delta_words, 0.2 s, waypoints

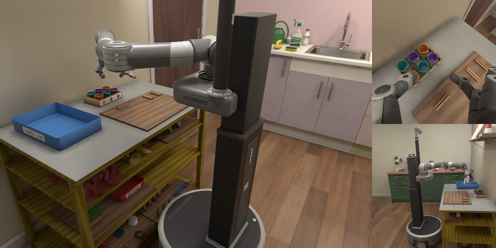R -419 457 1505, -12 82 56, 98 -1 22, 79, tips 0 -52 176, 30 123 159, 0 50 178, -30 125 157. Base. Camera 1433, 1 45 89, 100 -2 0

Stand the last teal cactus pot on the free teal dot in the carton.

done
